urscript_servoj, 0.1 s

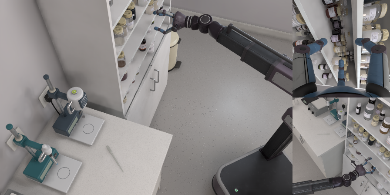R joints 71 115 124 73 -28 -35, 441 -815 1198, 71 -69 -13, -39 -54 75, 81, tips 0 -48 147, 42 24 147, -42 24 147. Torso joints 751. Camera 966 213 2139, -23 -52 -82, -91 42 -1
servoj([1.2459, 0.115, 0.124, 1.2826, -0.4862, -0.6036])
rq_move(110)
set_thumb([0.000, -0.048, 0.147])
set_index([0.042, 0.024, 0.147])
set_middle([-0.042, 0.024, 0.147])
set_torso([0.751])

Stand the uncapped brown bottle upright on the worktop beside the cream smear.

servoj([1.2460, 0.116, 0.124, 1.2698, -0.4881, -0.5930])
set_index([0.042, 0.025, 0.147])
set_middle([-0.042, 0.025, 0.147])
set_torso([0.748])
